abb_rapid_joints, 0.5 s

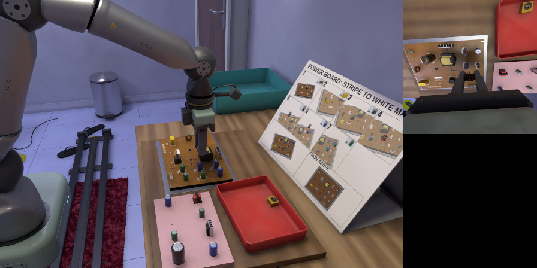R joints 3 18 6 102 -2 60 1, 523 16 112, 0 0 -100, 3 -100 0, 23. Torso joints 341. Base. Camera 381 -693 561, 17 85 -49, 98 -21 -1
MoveAbsJ [2.9,17.9,5.7,102.0,-1.7,60.3,1.5], vmax, fine, tool0;
g_MoveTo 23.4;
Set_torso [341.3];
Set_base [0.0,0.0,0.0];

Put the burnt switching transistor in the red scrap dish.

MoveAbsJ [12.1,25.3,2.9,91.6,-1.3,63.2,-12.6], vmax, fine, tool0;
g_MoveTo 21.5;
Set_base [0.1,0.1,0.0];
